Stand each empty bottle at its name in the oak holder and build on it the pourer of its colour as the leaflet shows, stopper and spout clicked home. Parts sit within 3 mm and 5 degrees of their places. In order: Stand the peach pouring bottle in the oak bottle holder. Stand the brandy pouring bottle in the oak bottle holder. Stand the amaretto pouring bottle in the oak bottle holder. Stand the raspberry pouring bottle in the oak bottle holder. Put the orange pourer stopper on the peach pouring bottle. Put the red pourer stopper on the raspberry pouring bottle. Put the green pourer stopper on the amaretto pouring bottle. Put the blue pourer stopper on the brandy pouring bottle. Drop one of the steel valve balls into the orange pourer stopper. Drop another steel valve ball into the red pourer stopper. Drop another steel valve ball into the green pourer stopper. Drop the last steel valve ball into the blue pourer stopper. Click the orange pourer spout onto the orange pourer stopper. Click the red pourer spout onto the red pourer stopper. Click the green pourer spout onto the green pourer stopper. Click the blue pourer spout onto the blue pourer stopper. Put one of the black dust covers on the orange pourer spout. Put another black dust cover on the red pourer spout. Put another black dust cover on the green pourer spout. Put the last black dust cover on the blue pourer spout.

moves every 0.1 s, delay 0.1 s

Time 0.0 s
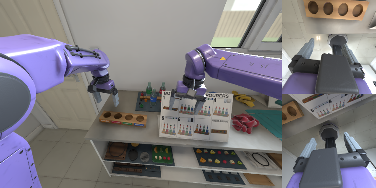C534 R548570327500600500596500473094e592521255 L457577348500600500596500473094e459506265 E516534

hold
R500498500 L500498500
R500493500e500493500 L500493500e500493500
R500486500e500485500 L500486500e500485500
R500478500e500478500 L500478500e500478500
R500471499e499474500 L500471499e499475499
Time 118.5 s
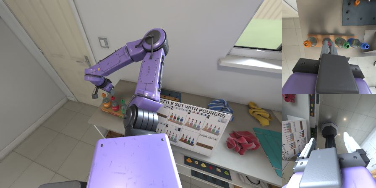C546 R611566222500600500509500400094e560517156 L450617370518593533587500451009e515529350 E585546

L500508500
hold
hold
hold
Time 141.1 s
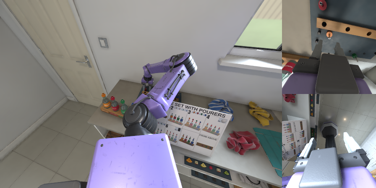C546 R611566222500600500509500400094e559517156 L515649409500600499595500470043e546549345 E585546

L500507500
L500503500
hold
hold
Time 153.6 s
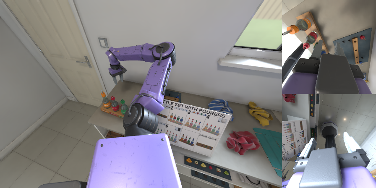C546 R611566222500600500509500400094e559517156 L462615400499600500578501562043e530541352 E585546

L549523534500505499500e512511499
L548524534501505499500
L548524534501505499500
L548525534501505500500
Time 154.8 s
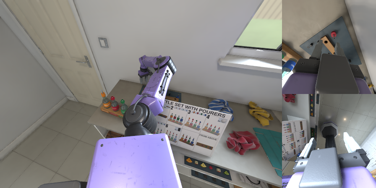C546 R611566222500600500509500400094e559517156 L512645435499600499588501547043e530561358 E585546

L506521505
L501513501
L500507500
hold
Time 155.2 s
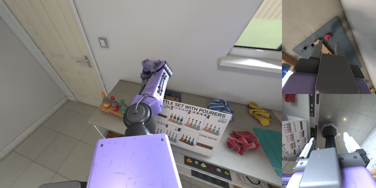C546 R611566222500600500509500400094e559517156 L513651436500600500589500546043e529565359 E585546

hold
hold
L499510499
L498520497e498512503
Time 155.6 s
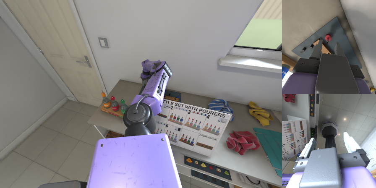C546 R611566222500600500509500400094e559517156 L513651436500600500589500546043e528565360 E585546

L497532497e496520503
Re499501501 L498537498e493524503
L499533499e493523503
L500525500
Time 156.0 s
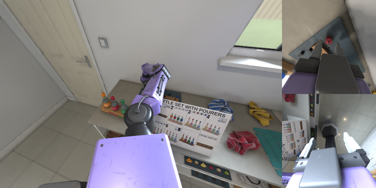C546 R611565222500600500509500400094e559517156 L513663435500600500589500546043e526572360 E585546

L500515500
L500509500
hold
hold
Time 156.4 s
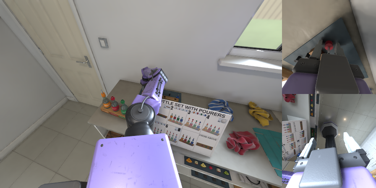C546 R611566222500600500509500400094e559517156 L513668435500600500589500546043e525576361 E585546

hold
L500500499500500500460
L500500499500500500460
L500500499500500500461
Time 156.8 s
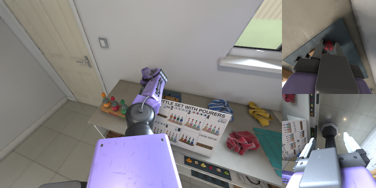C546 R611566222500600500509500400094e559517156 L513668435500600500589500546025e525576361 E585546

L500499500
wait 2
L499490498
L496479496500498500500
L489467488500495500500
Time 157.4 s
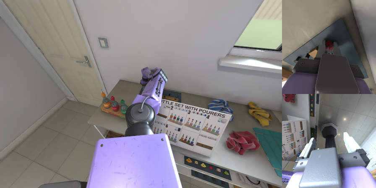C546 R611566222500600500509500400094e559517156 L513667435500600500589500546025e527573360 E585546

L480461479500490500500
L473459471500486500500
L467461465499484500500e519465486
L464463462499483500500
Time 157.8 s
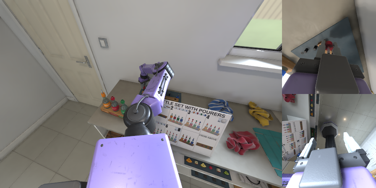C546 R611566222500600500509500400094e559517156 L504652426500600501581499559026e533560357 E585546

L462466461499482500500
L462468460499481500500
L461469459499481500500
L461470458499481500500
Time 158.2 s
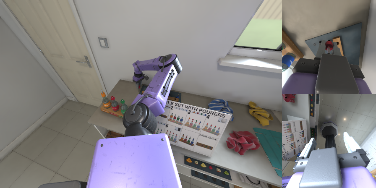C546 R611566222500600500509500400094e559517156 L493641414500600501568499573026e537549352 E585546

L460471458499480500500e504484491
L460472458499480501500
L460473458499480501500
L461473458499481500500
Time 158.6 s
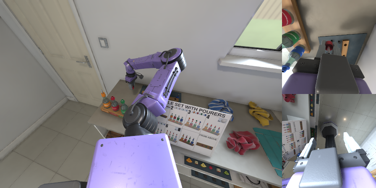C546 R611566222500600500509500400094e559517156 L477630398500600501546499589025e538543349 E585546

L460474457499480500500
L460474457499480500500
L459475457499480500500e491495503
L459476457500480501500e489498505
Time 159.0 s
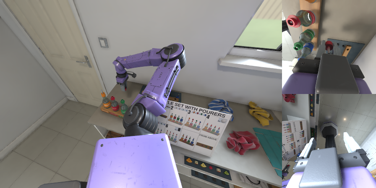C546 R611566222500600500509500400094e559517156 L463621383500600500524500597025e535539349 E585546

L460479458500481501500e486499507
L465486463499483500500e483500509
L471495469499486500500e484503510
L482505481499491500500
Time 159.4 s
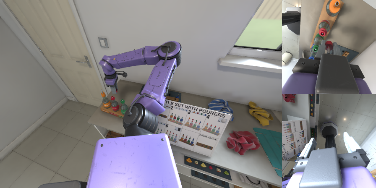C546 R611566222500600500509500400094e559517156 L451615370500600500503500600025e530539351 E585546

L492511491
L498511498
L500507500
L500503500
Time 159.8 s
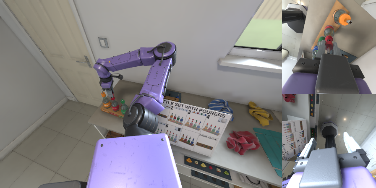C546 R611566222500600500509500400094e559517156 L448618368500600500499500600025e528540353 E585546

hold
hold
hold
hold
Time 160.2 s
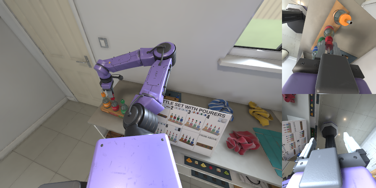C546 R611566222500600500509500400094e559517156 L449619368500600500499500600025e528540353 E585546

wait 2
L500504500
L499507500
L499509500
L499508500
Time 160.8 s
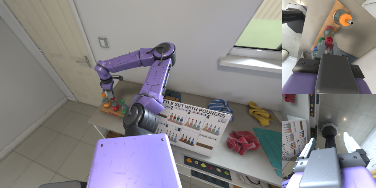C546 R611566222500600500509500400094e559517156 L448621368500600500499500600025e527541353 E585546

L500507500
L500506500
L500505500
L500503500
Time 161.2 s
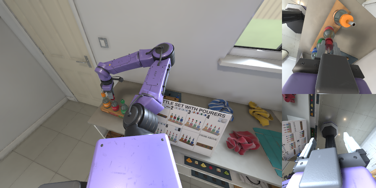C546 R611566222500600500509500400094e559517156 L448623368500600500499500600025e527541354 E585546

hold
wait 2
L500503499
L500506499
L500509500
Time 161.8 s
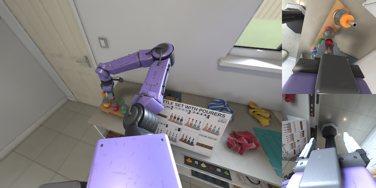C546 R611566222500600500509500400094e559517156 L448624368500600500499500600025e526542354 E585546

L500511500
L500511500
L500512499
L500513500
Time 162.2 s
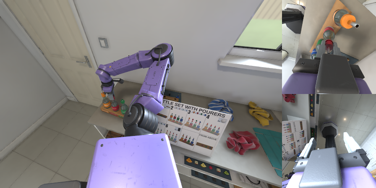C546 R611566222500600500509500400094e559517157 L448626369499600500499500600025e526542355 E585546

hold
hold
hold
hold
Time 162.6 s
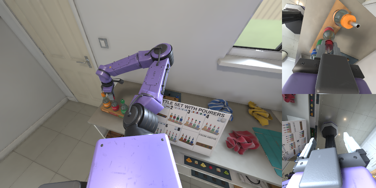C546 R611566222500600500509500400094e559517157 L448626369499600501499499600026e525542356 E585546

L500506500
L500501500
L500498500
L500496500
hold
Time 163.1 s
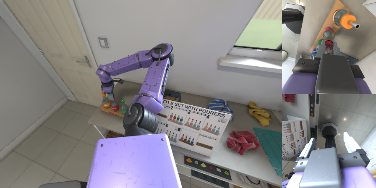C546 R611566222500600500509500400094e559517156 L448626368500600500499500600025e526542354 E585546

L500496499
hold
hold
hold
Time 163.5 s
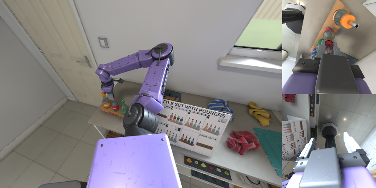C546 R611566222500600500509500400094e559517157 L448625368500600500499500600025e526542354 E585546

L500501500
L500503500
hold
hold
